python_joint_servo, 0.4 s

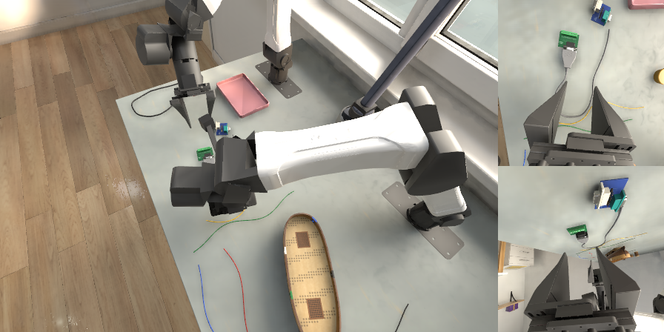R joints 4 7 112 42 51 -60, 404 -201 78, 22 64 -74, -94 33 1, 51. L joints 31 44 63 67 63 103, 420 -45 79, -15 -43 -89, -95 32 0, 47. Camera 526 207 558, -29 -41 -87, -84 55 2
right.servo_j([0.063, 0.117, 1.951, 0.737, 0.893, -1.041])
right.gripper.move(0.051)
left.servo_j([0.533, 0.760, 1.104, 1.174, 1.104, 1.806])
left.gripper.move(0.047)

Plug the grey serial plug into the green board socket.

right.servo_j([0.041, 0.101, 1.931, 0.795, 0.885, -1.070])
left.servo_j([0.513, 0.720, 1.145, 1.185, 1.101, 1.784])
